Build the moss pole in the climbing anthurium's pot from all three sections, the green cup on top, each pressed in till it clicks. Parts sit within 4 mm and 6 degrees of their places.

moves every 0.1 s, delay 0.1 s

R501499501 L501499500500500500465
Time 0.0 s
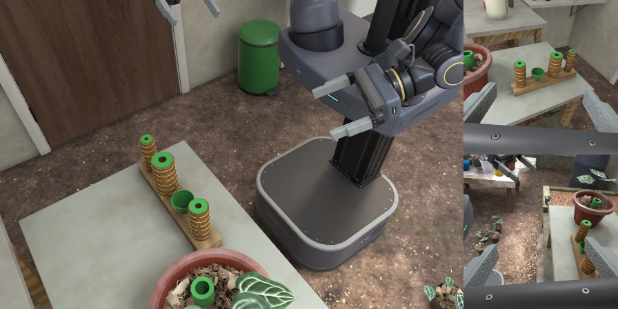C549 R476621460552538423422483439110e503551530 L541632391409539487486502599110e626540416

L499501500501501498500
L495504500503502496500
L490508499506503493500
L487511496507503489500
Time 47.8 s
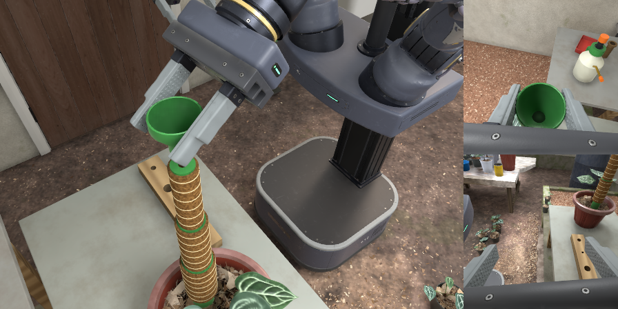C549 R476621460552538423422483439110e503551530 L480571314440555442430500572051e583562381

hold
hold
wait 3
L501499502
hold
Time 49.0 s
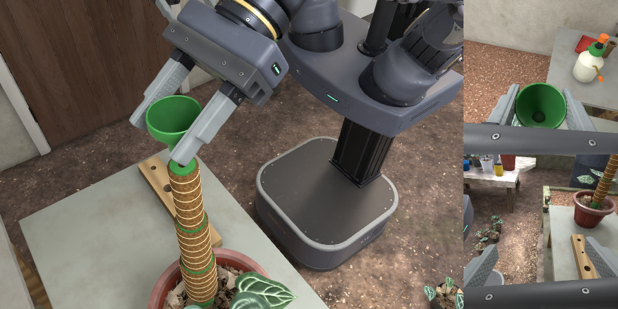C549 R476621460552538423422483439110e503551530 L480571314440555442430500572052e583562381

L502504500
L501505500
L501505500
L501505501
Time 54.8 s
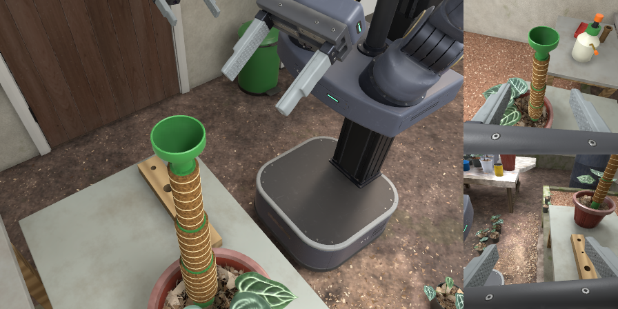C549 R476621460552538423422483439110e503551530 L503574337440555442430500572074e612546397

hold
hold
hold
hold
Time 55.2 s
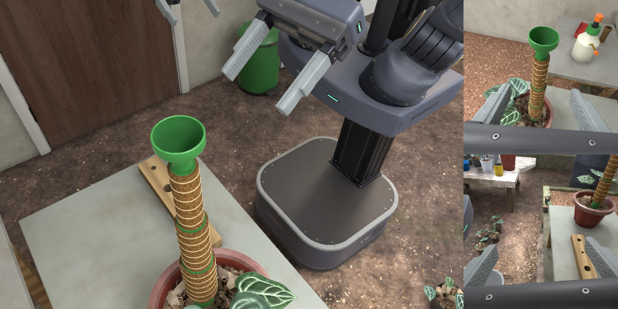C549 R476621460552538423422483439110e503551530 L503574336440555442430500572074e612546397

done
